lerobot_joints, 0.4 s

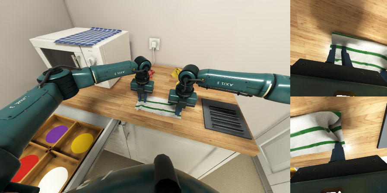R joints 91 28 -99 95 -90 82 -108, 470 -97 174, -1 0 -100, -10 -100 0, 0. L joints 82 19 -87 72 -97 88 -132, 543 88 166, 0 1 -100, -9 -100 -1, 19. Torso joints 410. Base. Head 8 42. Camera 112 12 585, 73 10 -67, 14 -99 0
{"right_j1.pos": 90.8, "right_j2.pos": 28.5, "right_j3.pos": -98.8, "right_j4.pos": 94.5, "right_j5.pos": -89.7, "right_j6.pos": 81.8, "right_j7.pos": -108.4, "right_grip.pos": 0, "left_j1.pos": 82.4, "left_j2.pos": 19.4, "left_j3.pos": -87.3, "left_j4.pos": 72.5, "left_j5.pos": -97.4, "left_j6.pos": 88.5, "left_j7.pos": -132.4, "left_grip.pos": 17, "t1.pos": 410.5, "forward.pos": 0.0, "left.pos": 0.0, "turn_left.pos": 0.0, "pan.pos": 8.1, "tilt.pos": 42.1}

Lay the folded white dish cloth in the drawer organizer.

{"right_j1.pos": 96.3, "right_j2.pos": 36.5, "right_j3.pos": -95.5, "right_j4.pos": 102.1, "right_j5.pos": -85.2, "right_j6.pos": 87.4, "right_j7.pos": -109.1, "right_grip.pos": 14, "left_j1.pos": 85.1, "left_j2.pos": 18.8, "left_j3.pos": -86.0, "left_j4.pos": 72.7, "left_j5.pos": -95.7, "left_j6.pos": 91.3, "left_j7.pos": -132.2, "left_grip.pos": 24, "t1.pos": 410.6, "forward.pos": -0.1, "left.pos": 0.0, "turn_left.pos": 0.0, "pan.pos": 8.2, "tilt.pos": 42.0}
